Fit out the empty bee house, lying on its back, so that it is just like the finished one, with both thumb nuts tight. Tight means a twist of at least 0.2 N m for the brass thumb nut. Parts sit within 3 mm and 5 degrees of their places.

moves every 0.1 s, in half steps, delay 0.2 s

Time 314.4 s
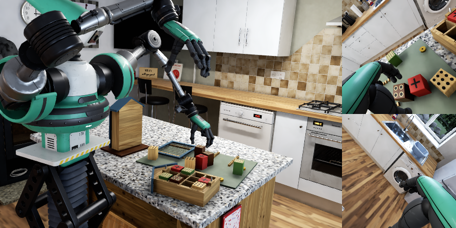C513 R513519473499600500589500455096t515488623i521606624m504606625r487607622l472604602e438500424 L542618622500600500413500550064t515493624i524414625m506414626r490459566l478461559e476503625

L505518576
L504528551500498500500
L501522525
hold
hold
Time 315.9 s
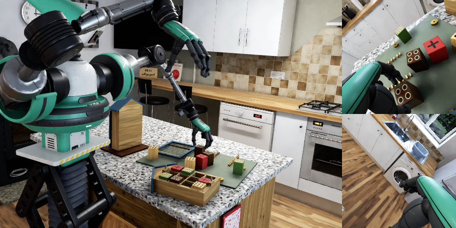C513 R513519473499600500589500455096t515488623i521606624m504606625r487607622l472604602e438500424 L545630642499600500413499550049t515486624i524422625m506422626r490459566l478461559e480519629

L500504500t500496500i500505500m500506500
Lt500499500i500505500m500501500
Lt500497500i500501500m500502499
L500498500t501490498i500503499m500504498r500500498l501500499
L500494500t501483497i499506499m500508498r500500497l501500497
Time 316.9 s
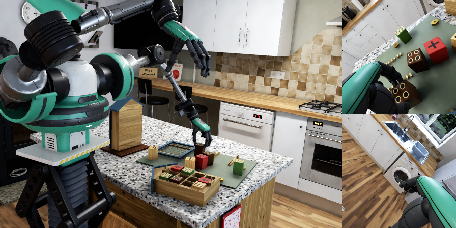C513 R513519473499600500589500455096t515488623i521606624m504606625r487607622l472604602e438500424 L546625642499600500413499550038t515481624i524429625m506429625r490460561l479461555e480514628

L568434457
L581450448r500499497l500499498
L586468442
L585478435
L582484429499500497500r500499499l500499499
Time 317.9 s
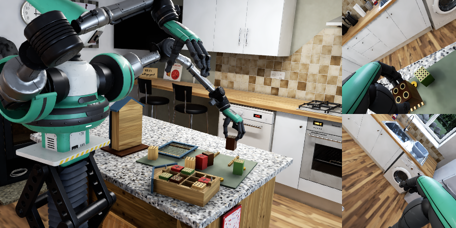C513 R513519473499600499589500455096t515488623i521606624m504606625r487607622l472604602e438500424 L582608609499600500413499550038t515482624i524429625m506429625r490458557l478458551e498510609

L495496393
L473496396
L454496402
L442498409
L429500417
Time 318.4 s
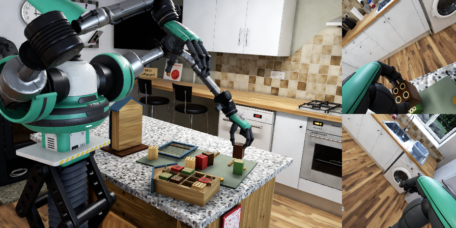C513 R513519473499600500589500455096t515488623i521606624m504606625r487607622l472604602e438500424 L580608581499600500413499549038t515482624i524429625m506429625r490457556l478458551e500502601

L422500422
L418500427
L415500432
L414506440
L418516449
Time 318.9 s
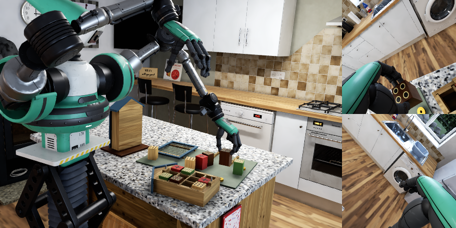C513 R513519473499600500589500455096t515488623i521606624m504606625r487607622l472604602e438500424 L559608561500600500413500549038t515482624i524429625m506429625r490457556l478458551e493496604

L440530464
L466536479
L487526491
L497508496
L500500500
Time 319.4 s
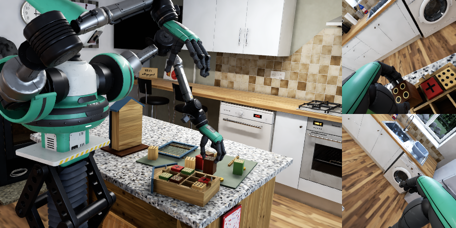C513 R513519473499600500589500455096t515488623i521606624m504606625r487607622l472604602e438500424 L546615552500600500413500549038t515482624i524429625m506429625r490457556l478458551e493502610

hold
hold
L501502498499502502500
L503508495
L502514496499502502500
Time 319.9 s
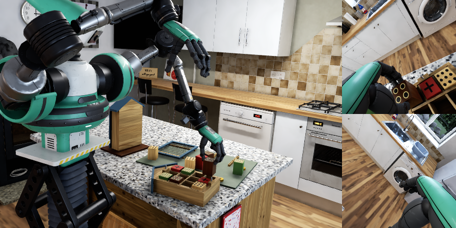C513 R513519473499600500589500455096t515488623i521606624m504606625r487607622l472604602e438500424 L546615552499600500413499550038t515482624i524429625m506429625r490457556l478458551e494503610

L501518498
L500518500
L500518500
L500520500
L499526502
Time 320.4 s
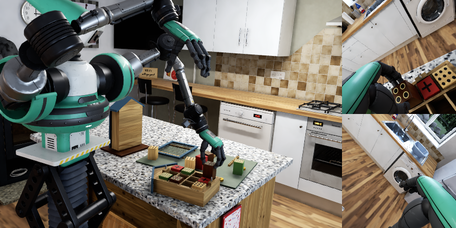C513 R513519473499600500589500455096t515488623i521606624m504606625r487607622l472604602e438500424 L546620552498600499414499551038t515482624i524429625m506429625r490457556l478458551e496507611

L500534500
L500538500
L500538500
L499532502
L499518502
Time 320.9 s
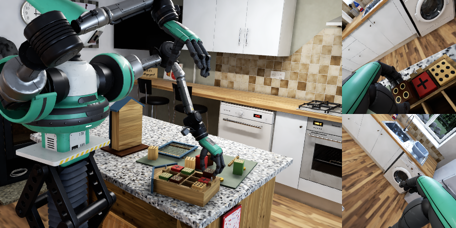C513 R513519473499600500589500455096t515488623i521606624m504606625r487607622l472604602e438500424 L546629552498600500414499551038t515482624i524429625m506429625r490457556l478458551e498517613

L498506499
hold
hold
hold
hold
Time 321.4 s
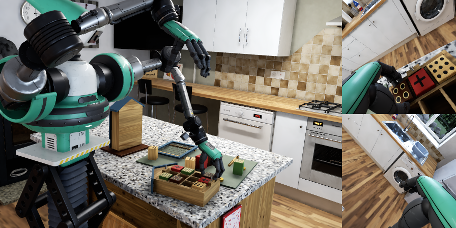C513 R513519473499600500589500455096t515488623i521606624m504606625r487607622l472604602e438500424 L546631552498600499414499551038t515482624i524429625m506429625r490457556l478458551e499519614

L500498500t501490498i499505499m500504499
L500496500t500499500i500500501m500501500
Lt500501500i500499500m500499500
L500490500t500501500i500499500m500498500
L496470505500502500500t500502500i500498500m500498500
L488452512500506500500t500502500i500497500m500497500
L469448532500508500500t500507500i500491500m500491500r500500503l501502503
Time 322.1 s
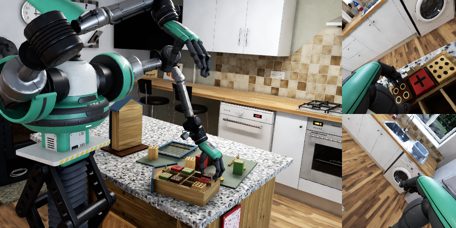C513 R513519473499600500589500455096t515488623i521606624m504606625r487607622l472604602e438500424 L546630552498600499414499551042t515484625i524427626m506427626r490457556l478458551e497517614

L451456554500510500500t500509500i500488500m500488500r500501504l500501503
L443470575500512500500t500507500r500503504l501502505
L444484588500512500500r500502505l500501504
L452496594500512500500t500501500r500501505l500501502
L463500598502512501500l500500502
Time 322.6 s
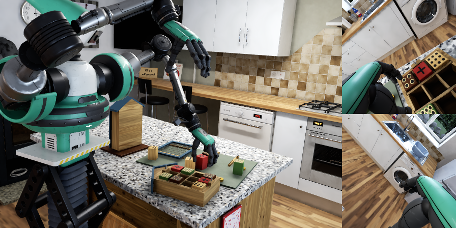C513 R513519473499600500589500455096t515488623i521606624m504606625r487607622l472604602e438500424 L536619565499600499419500558063t515493625i524415626m506415626r490460560l478460555e481506624

L480502604501512503500r500500502
L497502606501512503500r500500502l501500502
L518502604502512501500
L536500600502512501500l500500501e493516510
L551500592502512501500l500500501
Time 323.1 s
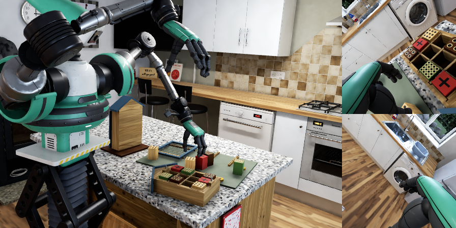C513 R513519473499600500589500455096t515488623i521606624m504606625r487607622l472604602e438500424 L531618591499600499425500566064t515493625i524414626m506414626r490460566l479461558e466506631

L562502584500512500500
L569502574501512498500
L568506562501510498500
L554516544502508501500
L535524528500506500500
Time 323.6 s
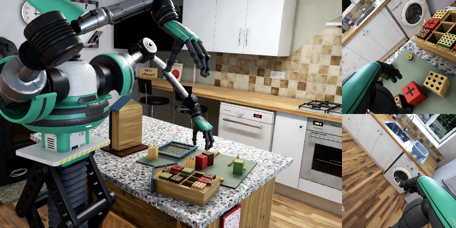C513 R513519473500600500589500455096t515488623i521606624m504606625r487607622l472604602e438500424 L546619614499600499433500574064t515493625i524414626m506414626r490460566l479461559e472515632

L518516513
hold
L500498500
L498500499
L498502499t500498500i500501500m500503500
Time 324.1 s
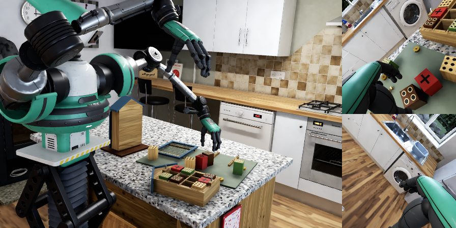C513 R513519473499600500589500455096t515488623i521606624m504606625r487607622l472604602e438500424 L552622619499600499436500577064t515493625i524414626m506414626r490460566l479461559e476522632

L499512497502500501500t500496500i500503500m500505500
L499524497t500496500m500505500
L500530500503500499500t500496500i500503500m500505500
L500530500t500496500i500504500m500505500
L500524500t500496500i500504500m500506500
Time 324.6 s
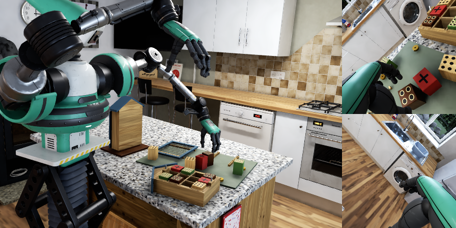C513 R513519473499600500589500455096t515488623i521606624m504606625r487607622l472604602e438500424 L552626618499600500436499577057t515490625i524417626m506419626r490460566l479461559e477524632

L498518499t500496500i500505500m500506500
L500510500t500496500i500506500m500506500
L500506500t500496500i500506500m500506500
L500504500t500496500i500507500m500506500
Lt500501500i500507500m500501500
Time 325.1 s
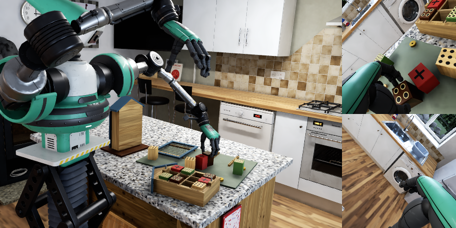C513 R513519473499600500589500455096t515488623i521606624m504606625r487607622l472604602e438500424 L552631619500600501436499577043t515484625i524424626m506428626r490460566l479461559e478527633

Li500507499m500500499
L499498502t500495499i500503499m500504498
L499496502t501485498i499504499m500507498r500500498l500500498
L500488500t501479496i499506498m500509497r500500497
L501466498t501480496i499508498l501500497
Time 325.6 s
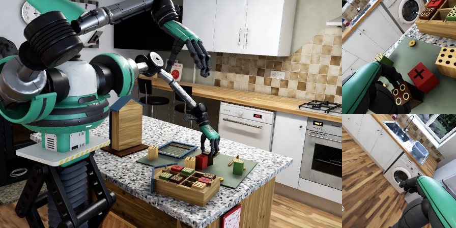C513 R513519473499600500589500455096t515488623i521606624m504606625r487607622l472604602e438500424 L552631619499600501436499577040t515485625i524430626m506430625r490460566l479461559e478527633

L499444497i499509498m499510497r500500497
L495424496500508500500r500500497l501499498
L490418488500516500500r500500497l500500498
L477430469499526502500
L464450451499534502500m500510497r500500497l500500498
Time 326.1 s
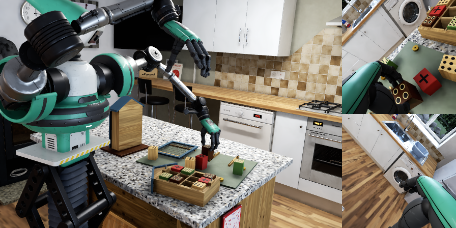C513 R513519473499600500589500455096t515488623i521606624m504606625r487607622l472604602e438500424 L552618618500600501439499579038t515483624i524430625m506430625r491460561l479460555e475517632

L454468440500538500500
L450480433498538499500r500499497l500499498
L448490433499536502500
L448496433499536502500
L447500432499538502500r499499499l500499499e496494500
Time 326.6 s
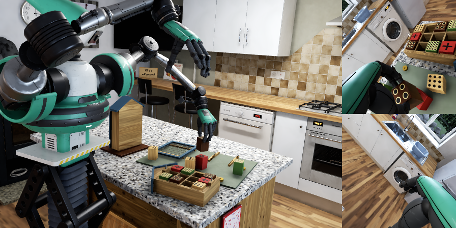C513 R513519473499600500589500455096t515488623i521606624m504606625r487607622l472604602e438500424 L541608604500600501466499594038t515483624i524430625m506431625r491460558l479460552e471508630

L449498431497538501500
L449498431498538499500
L448500433500536500500r500498499
L447500432499536502500
L447498430499538502500
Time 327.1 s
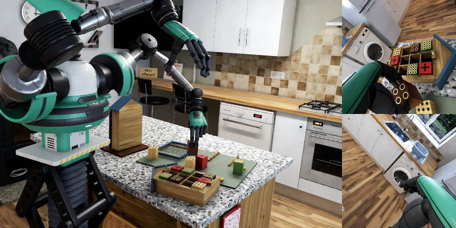C513 R513519473499600500589500455096t515488623i521606624m504606625r487607622l472604602e438500424 L527608586500600500500500600038t515483624i524430625m506431625r490459556l478458551e471506629

L449498431500538500500
L449500431500536500500
L448504433499536502500
L453510437497534501500
L466526455497526501500
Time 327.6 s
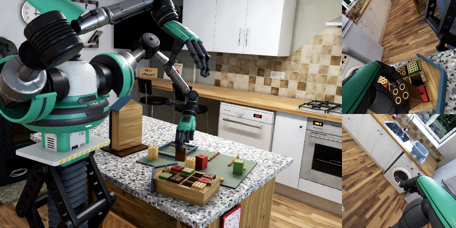C513 R513519473499600500589500455096t515488623i521606624m504606625r487607622l472604602e438500424 L513608567500600501533499594038t515483624i524430625m506431625r490457556l478458551e476507628

L483538476500516500500
L495528493500508500500
hold
hold
hold
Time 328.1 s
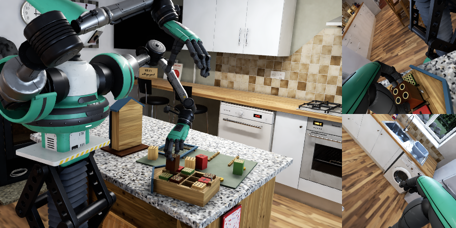C513 R513519473499600500589500455096t515488623i521606624m504606625r487607622l472604602e438500424 L507615559500600501550500587038t515483624i524430625m506431625r490457556l478458551e481514628

L495500497497502496500
L492504498495506496500
L494512499
L497518501
L500518500500502500500
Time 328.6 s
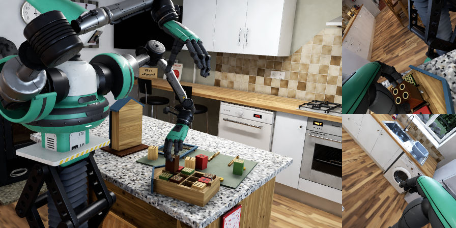C513 R513519473499600500589500455096t515488623i521606624m504606625r487607622l472604602e438500424 L506615559502600498552501586038t515483624i524430625m506431625r490457556l478458551e481515628

L500518500
L500522500
L500526500
L500536500
L500540500
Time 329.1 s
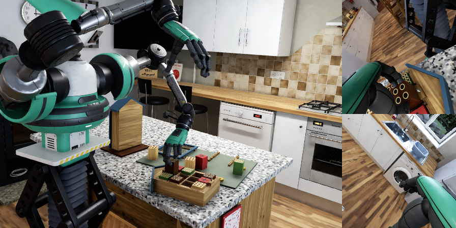C513 R513519473499600500589500455096t515488623i521606624m504606625r487607622l472604602e438500424 L506621559501600498553501585038t515483624i524430625m506431625r490457556l478458551e482520628

L500528500
hold
hold
Lt502481497m500511496
Lt501486498i499507499m500508497
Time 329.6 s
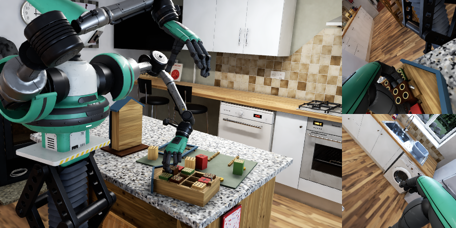C513 R513519473499600500589500455096t515488623i521606624m504606625r487607622l472604602e438500424 L507628559501600498553501585038t515483624i524430625m506431625r490457556l478458551e483526629

Lt500495499i500502499m500503499
L500496500t499500500i500499500m500499500
L500494500t500501500i500498500m500498500
L500490500t500501500i500498500m500498500
L502474505500496500500t500502500i500498500m500498500
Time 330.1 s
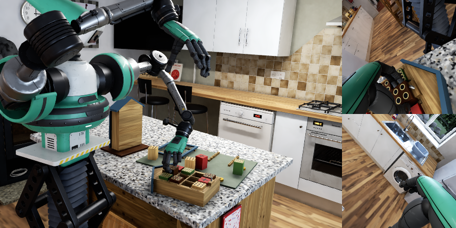C513 R513519473499600500589500455096t515488623i521606624m504606625r487607622l472604602e438500424 L507627559502600498553501585041t515485624i524429625m506429625r490457556l478458551e483525629

L508458515500494500500t500505500i500492500m500492500r500502502l500501501
L524458538500490500500t500509500i500488500m500487500r500501504l501503503
L536470562502486501500t500508500i500488500m500488500r500503505l501502505
L546484578501484503500t500504500r500501506l500501503
L550494585501484503500t500501500l500500502
